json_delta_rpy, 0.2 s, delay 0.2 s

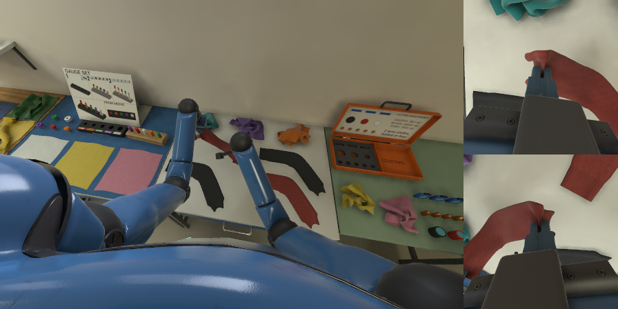R 512 42 951, 30 0 -95, -78 -57 -25, 3. L 640 268 951, 30 0 -95, 0 -100 0, 3. Base. Head 10 58. Camera 98 12 1644, 52 9 -85, 17 -98 0

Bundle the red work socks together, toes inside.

{"right": {"position": {"x": -9.4, "y": -26.7, "z": 0.4}, "grip": 0.00}, "left": {"position": {"x": -9.4, "y": -26.4, "z": 0.8}, "grip": 0.00}}
